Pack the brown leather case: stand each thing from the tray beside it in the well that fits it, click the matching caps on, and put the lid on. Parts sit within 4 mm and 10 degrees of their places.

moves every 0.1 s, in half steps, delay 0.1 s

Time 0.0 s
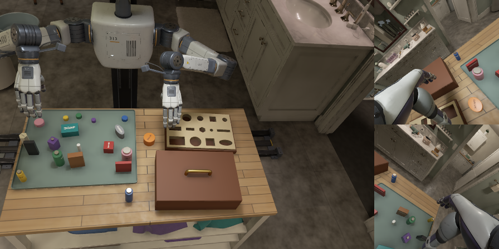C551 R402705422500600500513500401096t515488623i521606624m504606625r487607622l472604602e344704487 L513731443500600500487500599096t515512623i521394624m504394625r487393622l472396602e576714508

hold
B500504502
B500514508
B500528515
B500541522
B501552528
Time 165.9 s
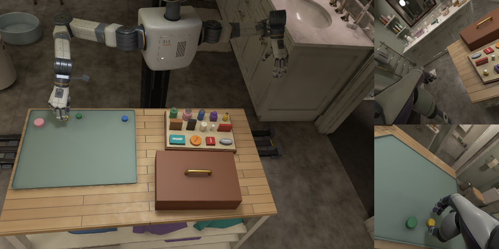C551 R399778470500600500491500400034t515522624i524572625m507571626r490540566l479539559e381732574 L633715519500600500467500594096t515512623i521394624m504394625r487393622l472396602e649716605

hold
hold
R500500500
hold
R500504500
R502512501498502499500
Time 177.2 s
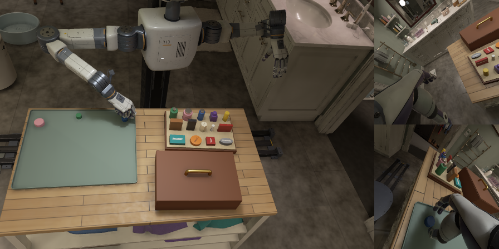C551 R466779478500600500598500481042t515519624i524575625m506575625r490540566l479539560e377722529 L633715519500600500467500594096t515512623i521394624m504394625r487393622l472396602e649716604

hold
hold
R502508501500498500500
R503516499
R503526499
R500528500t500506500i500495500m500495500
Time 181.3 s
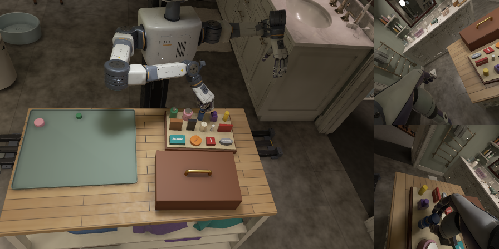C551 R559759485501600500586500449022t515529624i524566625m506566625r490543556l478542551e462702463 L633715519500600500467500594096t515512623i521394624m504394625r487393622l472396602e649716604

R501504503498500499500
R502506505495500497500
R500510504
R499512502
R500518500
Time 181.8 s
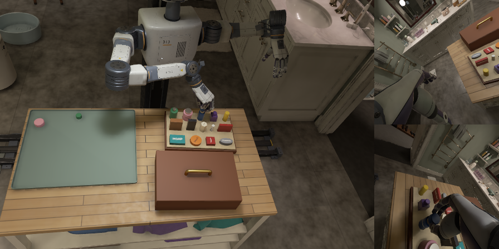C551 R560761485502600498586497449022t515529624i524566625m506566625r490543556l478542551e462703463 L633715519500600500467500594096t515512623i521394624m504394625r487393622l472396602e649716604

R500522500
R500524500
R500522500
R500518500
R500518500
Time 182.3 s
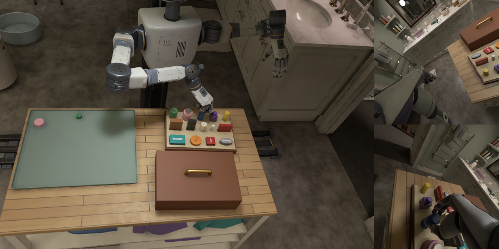C551 R560765485502600498586497449021t514529624i524565625m506565625r490543556l478542551e463706462 L633715519500600500467500594096t515512623i521394624m504394625r487393622l472396602e649716604

hold
R500516500
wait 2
R498506499t501509498i499496499m500496499
R498498499t501500500i500499500m500499500
R500498500t500498500i500502500m500502500e497488501
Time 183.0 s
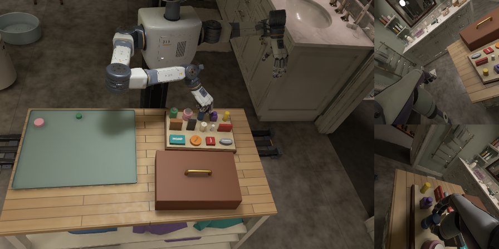C551 R560765485502600498586497449022t514529624i524565625m506565624r490543556l478542551e463706462 L633715519500600500467500594096t515512623i521394624m504394625r487393622l472396602e649716605

R500496500t500496500i500504500m500504500e497488501
R499484502t500496500i500505500m500505500
R498468499
R491450496i500501500
R478440487500504500500t500494500i500505500m500506500r500497503l500499501
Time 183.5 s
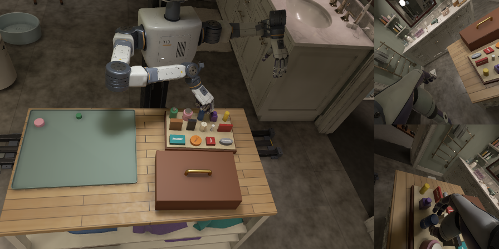C551 R560762485502600498586497449032t514524624i524570625m506570625r490543556l478542551e462703463 L633715519500600500467500594096t515512623i521394624m504394625r487393622l472396602e649716604

R451448473500510500500t500489500i500510500m500510500r500498506l501498505
R425464458500516500500r500499505l501497505e414482511
R407480449502518501500i500507500m500506500r500500507l501498506e396492515
R399488447502520501500l500500503e389502520
R395496450502520501500r500500504l500500503e385510528
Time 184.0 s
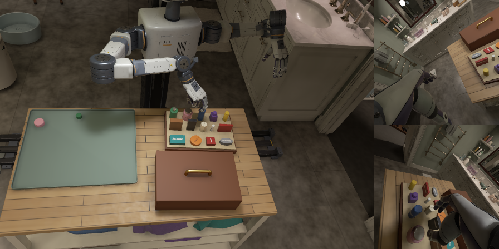C551 R546751478502600498581497441052t514513624i524580625m506581625r490541562l479539556e446698465 L633715519500600500467500594096t515512623i521394624m504394625r487393622l472396602e649716604

R393500451499520502500
R393504455499520502500t501500501
R394508458501520503500l500500501
R393512460502522501500
R390514460502522501500e402528565
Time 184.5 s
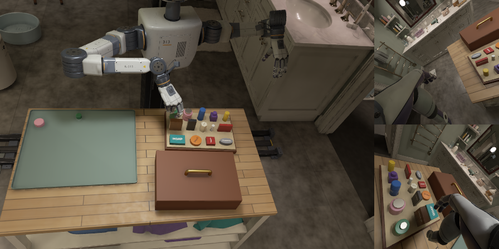C551 R519751466501600498569498428055t515512625i524582625m506581625r490541566l478539559e418703475 L633715519500600500467500594096t515512623i521394624m504394625r487393622l472396602e649716605

R388516464500522500500e404526575
R388518469499520502500e414532578
R391518472499520502500
R388518473502522501500
R387518475502522501500
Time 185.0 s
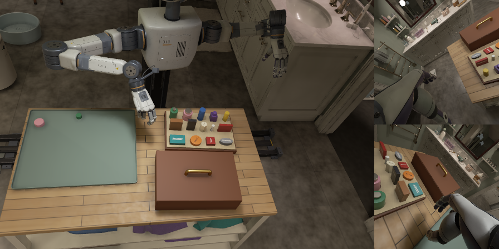C551 R491755457501600498555498416054t515512625i524582625m506581625r490541566l478539559e394711493 L633715519500600500467500594096t515512623i521394624m504394625r487393622l472396602e649716605

R387518479500522500500
R386520483499522502500
R385520485499522502500
R386518487502520501500e469532594
R386518492502520501500e474530592
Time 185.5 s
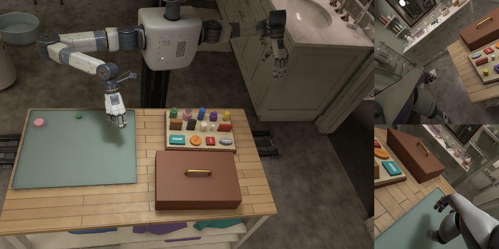C551 R461760452500600499537499407054t515512625i524582625m506581625r490541566l478539559e380720518 L633715519500600500467500594096t515512623i521394624m504394625r487393622l472396602e649716605

R386518494500522500500e483530588
R384518495499522502500e486524587
R386518501500522500500e494526580
R384518504502522501500
R387518506500520500500
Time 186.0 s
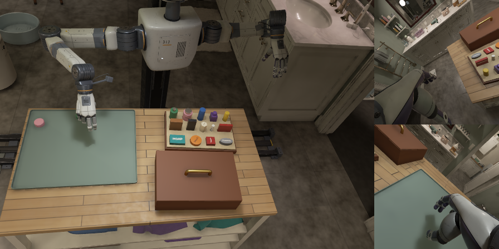C551 R432765451500600499519499402054t515512625i524582625m506581625r490541566l478539559e376727540 L633715519500600500467500594096t515512623i521394624m504394625r487393622l472396602e649716605

R385518507499520502500
R385518511499522502500e505514556
R385518514502522501500e506518550
R386518517502520501500e507516548
R388520518500520500500e508510542
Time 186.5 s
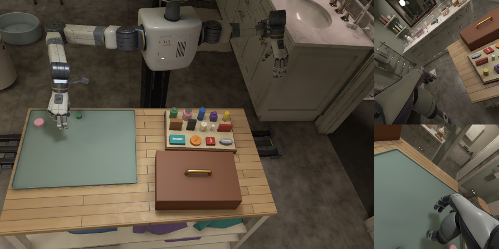C551 R403769454500600500501500400054t515512625i524582625m506581625r490541566l478539559e377731556 L633715519500600500467500594096t515512623i521394624m504394625r487393622l472396602e649716604

R395528521500518500500e508508538
R404534521500518500500e507508530
R422532517499514502500e505504521
R437528513501512503500e504508513
R457518510502508501500e503506508
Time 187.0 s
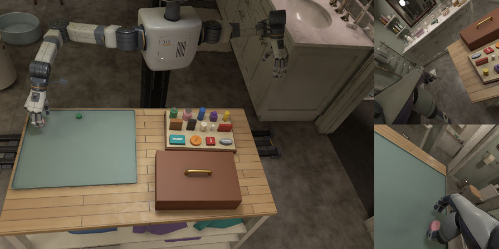C551 R378776458501600500485500401054t515512625i524582625m506581625r490541566l478539559e379734565 L633715519500600500467500594096t515512623i521394624m504394625r487393622l472396602e649716604

R474512507
R487506503
R497502501
hold
hold
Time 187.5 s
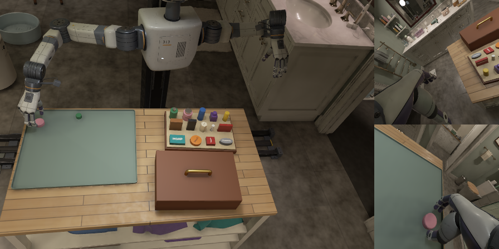C551 R371779460501600501482501402054t515512625i524582625m506581625r490541566l478539559e379734566 L633715519500600500467500594096t515512623i521394624m504394625r487393622l472396602e649716604

hold
R500506500497502501500
R501514503
R501524503
R502526501t500505500i500494501m500495501
R500522500t500512500i500488501m500489501
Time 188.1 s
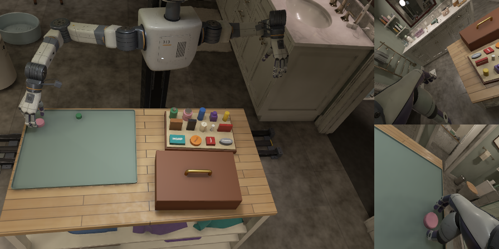C551 R372782460500600499481499402054t515512625i524582625m506581625r490541566l478539559e380735567 L633715519500600500467500594096t515512623i521394624m504394625r487393622l472396602e649716604

R500514500i500488500m500488500
Rt500502499i500499499m500499499
R500504500t500508498i499497499m500497499r500500499l501500499
Rt501516496i499494499m500494498r500500497l501500497
Rt501520495i499490498m500490497
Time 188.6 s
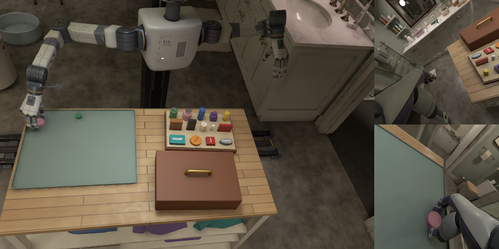C551 R372785460500600500481500402039t515520624i524573625m506574625r490541566l479539559e380735567 L633715519500600500467500594096t515512623i521394624m504394625r487393622l472396602e649716604

Rr500500497
R500498500t501519496i499489498m500490497r500500497l500500498
R503484499i499490498l500500498
R508470497t502519496r500500497l501501498
R531458491500494500500r499500497l501501498
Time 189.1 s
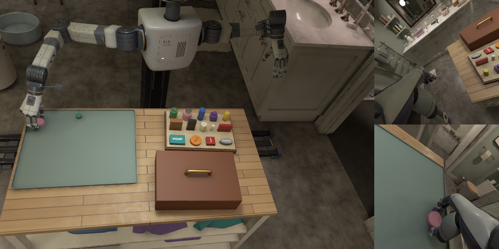C551 R372784460500600500481500402035t515522624i524571625m506573625r491541561l479539555e380735567 L633715519500600500467500594096t515512623i521394624m504394625r487393622l472396602e649716604

R560456483500488500500e496496482
R588462477500482500500r500501497l500500498e495500470
R603470473500480500500
R611478475500478500500r500501498l500501498
R614480479500478500500
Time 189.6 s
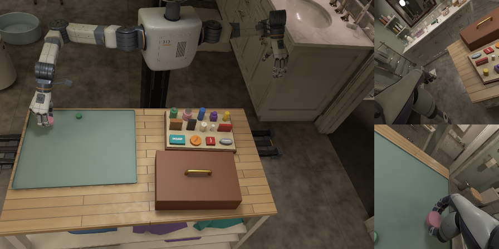C551 R388774456500600499492499400035t515522624i524571625m506573625r490541557l479540552e378733562 L633715519500600500467500594096t515512623i521394624m504394625r487393622l472396602e649716605

R616482482500476500500e493490452
R615482484501476498500r499502499l500501499e495494444
R616482487501476498500e496488437
R617480489501478498500e497486434
R616480496500478500500e501486431
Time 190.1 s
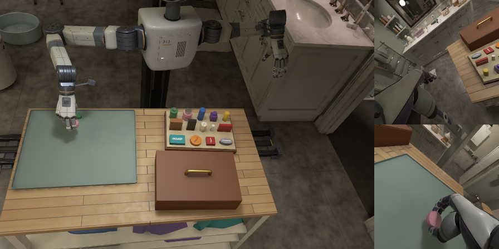C551 R417770451500600500512500401035t515522624i524571625m506573625r490543556l478542551e376730549 L633715519500600500467500594096t515512623i521394624m504394625r487393622l472396602e649716605

R617480498500476500500
R615482502500476500500
R616480505501476498500
R616480509501476498500
R616480514501476498500
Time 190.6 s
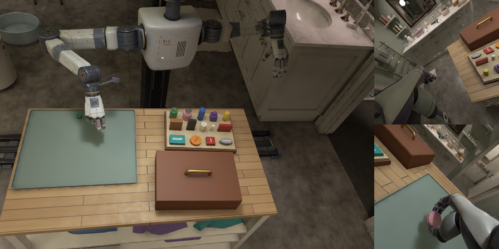C551 R446765451500600500532500405035t515522624i524571625m506573625r490543556l478542550e377724530 L633715519500600500467500594096t515512623i521394624m504394625r487393622l472396602e649715605

R614480517500476500500
R614480519500476500500
R615480524501476498500
R614480526501476498500
R612480531500476500500
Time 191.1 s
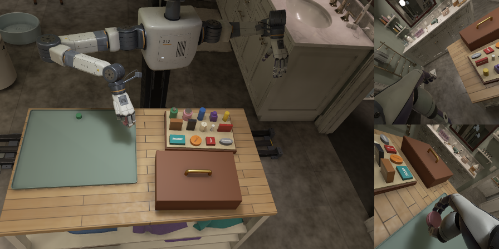C551 R476760455500600500551500414035t515522624i524571625m506573625r490543556l478542550e385716506 L633715519500600500467500594096t515512623i521394624m504394625r487393622l472396602e649715605

R611480533500476500500e568458413
R611480538501476498500
R610480540501476498500
R607484545500478500500
R608492548500478500500
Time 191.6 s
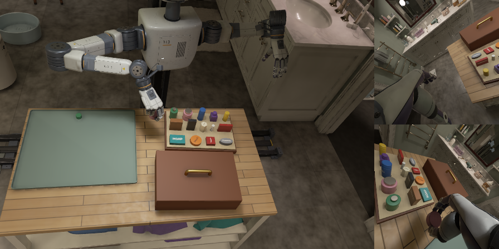C551 R504755464500600500568500427035t515522624i524571625m506573625r490543556l478542550e403707485 L633715519500600500467500594096t515512623i521394624m504394625r487393622l472396602e649716604

R605498550499478497500e601472441
R604506552499478497500e605478447
R598510554501478498500e607484455
R590514552500480500500e602490462
R571522542500484500500e585500473
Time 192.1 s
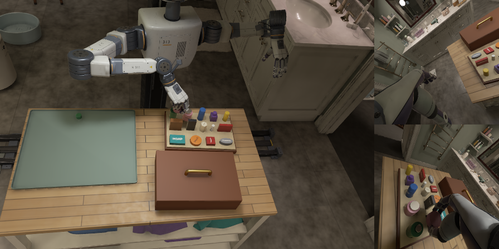C551 R531755477500600500581500441035t515522624i524571625m506573625r490543556l478542550e430700469 L633715519500600500467500594096t515512623i521394624m504394625r487393622l472396602e649716604

R551528532501488498500e561510481
R529528519
R512522508
R504512502500498500500
hold
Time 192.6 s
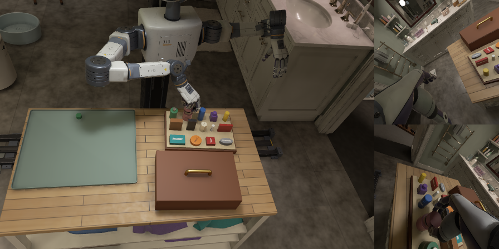C551 R542761484500600501586500449035t515522624i524571625m506573625r490543556l478542550e444702464 L633715519500600500467500594096t515512623i521394624m504394625r487393622l472396602e649716605

R500500500m500491498
hold
hold
R500502500496502498500
R502506501
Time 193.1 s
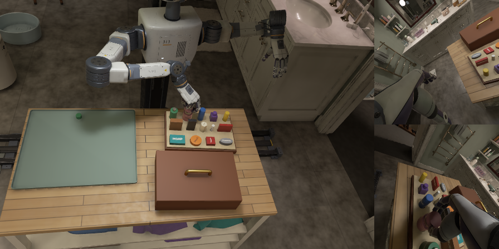C551 R542761484500600501586500449035t515522624i524571625m506573625r490543556l478542550e444702464 L633715519500600500467500594096t515512623i521394624m504394625r487393622l472396602e649716605

R502510501496500498500
R500512500
R500518500
R500522500
R500526500
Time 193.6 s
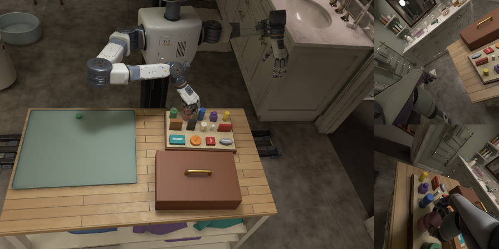C551 R543764484501600498586498449035t515522624i524571625m506573625r490543556l478542550e445704464 L633715519500600500467500594096t515512623i521394624m504394625r487393622l472396602e649716605

R500526500
R500520500
R498518499
hold
R499516497
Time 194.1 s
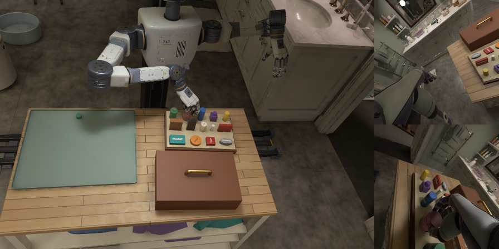C551 R543767484502600498586497449035t515522624i524571625m506572625r490543556l478542550e445707463 L633715519500600500467500594096t515512623i521394624m504394625r487393622l472396602e649716605

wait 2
R498506499t501510498i499495499m500496499
R498498499t500499500i500500501m500499500
R498498499t500498500i500502500m500502500
R498496499t500496500i500504500m500504500
R500484500t500494500i500507500m500507500r500499502l500499501e503484504
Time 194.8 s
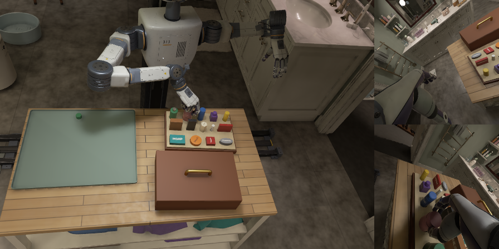C551 R543767484501600498586498449038t515520624i524572625m506573625r490543556l478542550e445706463 L634715519500600500467500594096t515512623i521394624m504394625r487393622l472396602e649716605

R498466499t500494500i499507500m500506500r501496503l501498505e498468508
R495442497t500496500i499504500m500503500r500499505l500498504e487460512
R484428492t500505500i499495500m500496500r500499509l501498508
R459436479500502500500i500495500
R430458465i500495500
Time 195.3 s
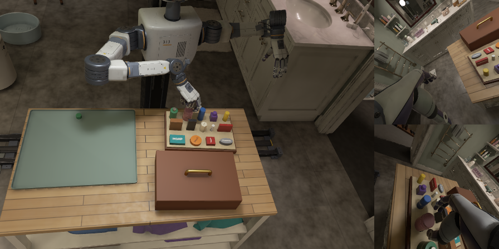C551 R541756483501600498586498449049t515515624i523579625m506579625r490541561l478540556e442699465 L634715519500600500467500594096t515512623i521394624m504394625r487393622l472396602e649716605

R406474455502502501500i500499500m500499500
R394484453502502501500t500508499i500496500m500497500r500500499l500500499
R389492458t500502500i500498500m500499500r500499500l500500499e377524566
R388498460500502500500t500509498i500495499m500495499r500500498l500500498
R388508464t500496500i500501500m500500501r500500501l500500501
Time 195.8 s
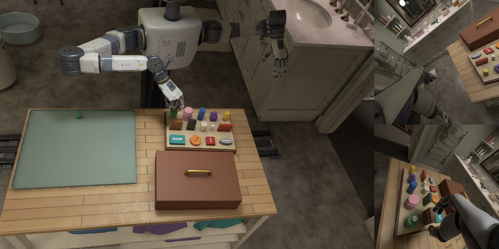C551 R518750473501600499585498447034t515524624i523572625m506574625r490540565l479539559e414702477 L633715519500600500467500594096t515512623i521394624m504394625r487393622l472396602e649716605

R386516469501502503500
R386524474501502503500
R386526478
R385528485502502501500
R385526489
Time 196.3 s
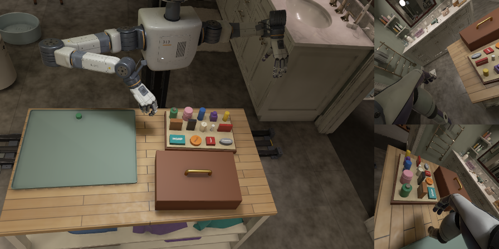C551 R490754466501600499584499446038t515520624i524573625m506573626r490540566l478539560e389714501 L633715519500600500467500594096t515512623i521394624m504394625r487393622l472396602e649716604

R383526493500504500500
R384526495e466540613
R385526503
R386526508501502503500
R384528513
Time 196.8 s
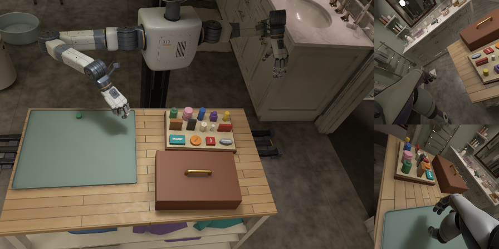C551 R460760464501600499583498444038t515520624i524573625m506573626r490540566l478539560e377725530 L633715519500600500467500594096t515512623i521394624m504394625r487393622l472396602e649716605

R383528515502502501500e496530597
R387528520e503534593
R390532523502502501500e507530584
R397540527
R406548527
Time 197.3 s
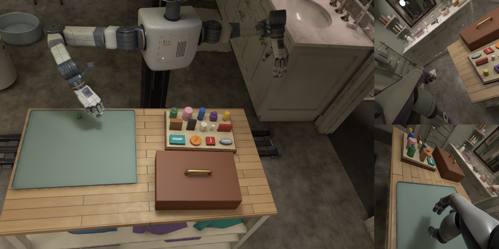C551 R431767469501600500582499443038t515520624i524573625m506573626r490540566l478539560e377732554 L633715519500600500467500594096t515512623i521394624m504394625r487393622l472396602e649716605

R426546523
R442540518499502502500
R462528514
R476518508
R489508504e503508504
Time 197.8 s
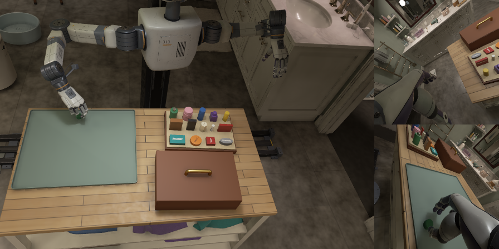C551 R413778475501600500581500442038t515520624i524573625m506573626r490540566l478539560e380735566 L633715519500600500467500594096t515512623i521394624m504394625r487393622l472396602e649716605

hold
hold
hold
R502506501
R502514501502500501500
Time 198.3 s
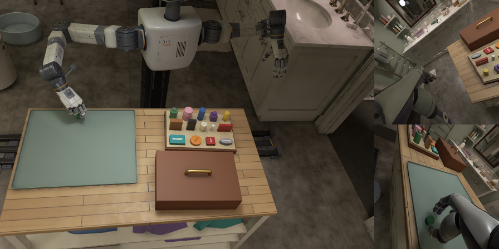C551 R412779475500600500581500442038t515520624i524573625m506573626r490540566l478539560e380736567 L633715519500600500467500594096t515512623i521394624m504394625r487393622l472396602e649716604

R502524501
R501528498t500505500i500494500m500493499
R500524500t500511500i500488500m500487499
R500514500i500488500m500487500
Rt500510501i500495500m500495500
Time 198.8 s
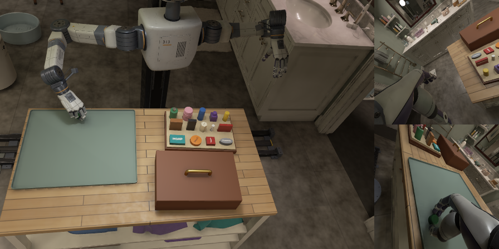C551 R412784475500600501581501442024t515526624i524565626m506565625r490540566l478539560e380736567 L633715519500600500467500594096t515512623i521394624m504394625r487393622l472396602e649716604

Rt500501499m500499499
Rt501509497i499496498m500496497r500500498l501500498
Rt501516494i499491497m499492496r500500497
R500502500t502518494i499490497m499491496l501500497
R500498500t501518495m499490497r500500497l501500497
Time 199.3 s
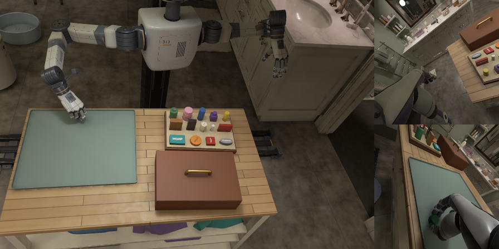C551 R412785475500600501581501442020t515528624i524563625m506563625r490540564l479539558e380736567 L633715519500600500467500594096t515512623i521394624m504394625r487393622l472396602e649716604

R503486499i498490497r500500497
R508472497l501500497
R530460493500496500500r500500497
R555456488500494500500e493496470
R583460481500490500500t502519494r500501497l500500498e488492452
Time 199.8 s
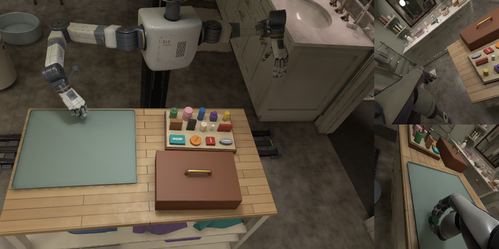C551 R416779474500600501582500443019t515528624i524562625m506562625r490540560l480539554e379735566 L633715519500600500467500594096t515512623i521394624m504394625r487393622l472396602e649716604

R600468479500490500500e488484436
R611476480500488500500e488480427
R612476482498488499500r500501498l500501499e492478418
R611476489499488497500e495476417
R613476494501488498500e502478407
